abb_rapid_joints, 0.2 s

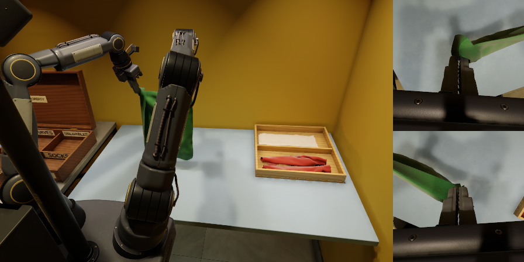R joints -10 27 0 66 -14 75 -20, 575 -194 1195, 24 14 -96, 50 -87 0, 2. L joints -28 37 4 62 -21 76 7, 564 12 1195, 25 -12 -96, -43 -90 0, 1. Torso joints 565. Base. Camera -359 -438 1634, 81 18 -56, 17 -98 -7
T_ROB_R: MoveAbsJ [-9.8,27.0,0.0,65.9,-14.1,75.4,-20.2], vmax, fine, tool0;
T_ROB_R: g_MoveTo 2.0;
T_ROB_L: MoveAbsJ [-27.6,37.3,3.8,61.6,-21.3,75.7,6.8], vmax, fine, tool0;
T_ROB_L: g_MoveTo 1.4;
Set_torso [564.7];
Set_base [0.0,0.0,0.0];

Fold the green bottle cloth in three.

T_ROB_R: MoveAbsJ [-10.6,29.8,-1.1,62.7,-14.4,73.8,-15.4], vmax, fine, tool0;
T_ROB_R: g_MoveTo 0.0;
T_ROB_L: MoveAbsJ [-28.0,40.2,1.6,57.4,-22.1,75.4,11.6], vmax, fine, tool0;
T_ROB_L: g_MoveTo 0.0;
